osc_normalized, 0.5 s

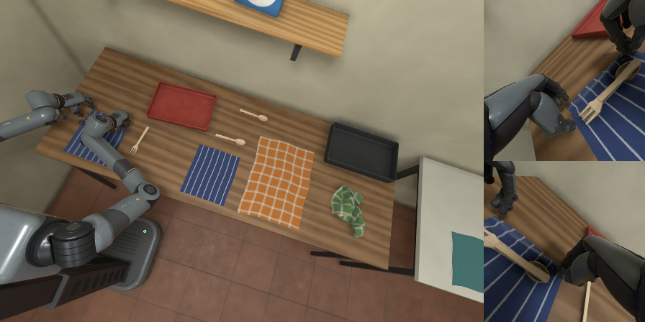R 598 -5 39, 1 0 -100, 100 -6 1, 0, tips 17 41 123, 24 49 125, 6 48 124, -14 43 56. L 618 183 45, 0 -1 -100, -95 31 0, 43, tips 16 -17 124, 26 -77 126, 6 -75 125, -13 -41 67. Base. Camera 168 -585 1146, 35 -2 -94, 24 -96 11

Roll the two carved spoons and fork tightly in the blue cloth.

[0.000, 0.000, 0.000, 0.000, 0.000, 0.000, 1.00, 0.000, 0.000, 0.000, 0.000, 0.000, 0.000, 0.000, 0.000, 0.000, 0.000, 0.000, 0.000, 0.045, -0.034, 0.031, -0.002, -0.004, -0.481, 0.12, 0.007, -0.009, 0.002, -0.001, 0.008, -0.005, 0.000, -0.006, 0.001, 0.000, 0.000, 0.000, 0.000, 0.000, 0.000]
